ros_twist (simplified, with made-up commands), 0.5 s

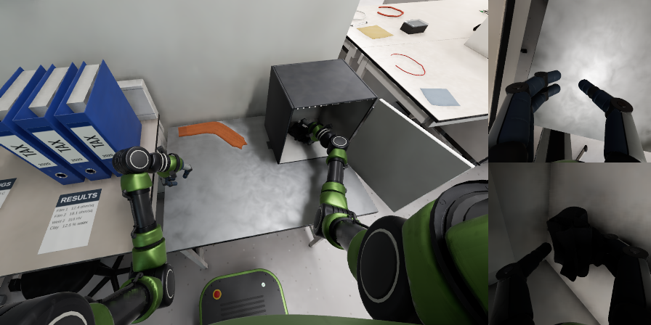R 740 -425 867, 70 13 -71, -65 -30 -70, 57, tips 0 -37 145, 12 38 146, -12 36 145. L 523 167 942, 18 0 -98, 30 -95 6, 27, tips 0 22 145, 12 -21 147, -12 -21 146. Base. Head -10 55. Camera 104 -12 1595, 56 -10 -82, -17 -98 0

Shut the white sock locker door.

right_twist: {linear: {x: -0.068, y: -0.013, z: 0.015}, angular: {x: 0.00, y: 0.00, z: 0.00}}
right_gripper: {position: 0.063}
right_thumb: {thumb_x: 0.000, thumb_y: 0.000, thumb_z: 0.000}
right_index: {index_x: 0.000, index_y: -0.011, index_z: 0.000}
right_middle: {middle_x: 0.000, middle_y: 0.000, middle_z: 0.002}
left_twist: {linear: {x: 0.000, y: 0.000, z: 0.000}, angular: {x: 0.00, y: 0.00, z: 0.00}}
left_gripper: {position: 0.026}
left_thumb: {thumb_x: 0.000, thumb_y: 0.000, thumb_z: 0.000}
left_index: {index_x: 0.000, index_y: 0.000, index_z: 0.000}
left_middle: {middle_x: 0.000, middle_y: 0.000, middle_z: 0.000}
cmd_vel: {linear: {x: 0.000, y: 0.000}, angular: {z: 0.000}}
head: {pan: 0.00, tilt: 0.00}
